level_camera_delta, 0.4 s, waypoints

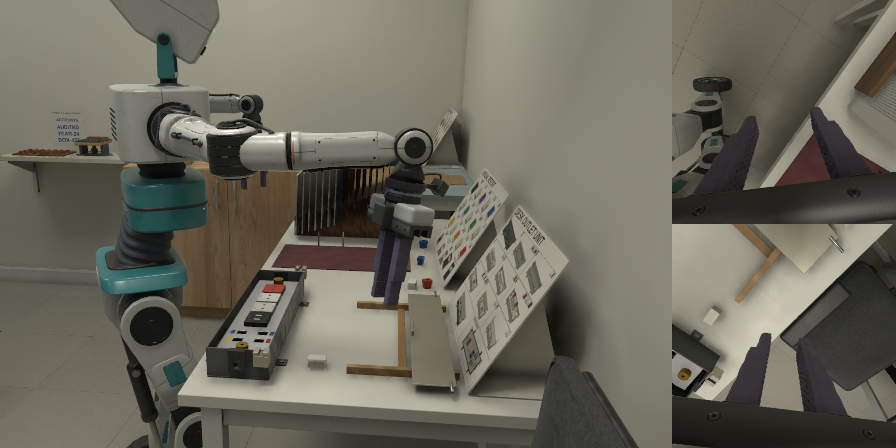R 89 385 959, -15 99 -8, 47 0 -88, 30. L -267 385 1915, 1 100 0, 82 0 57, 60. Base. Camera 579, 0 26 97, 100 -1 0

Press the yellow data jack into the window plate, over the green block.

R499500500500499500500 L500500500500500500500 B483498635
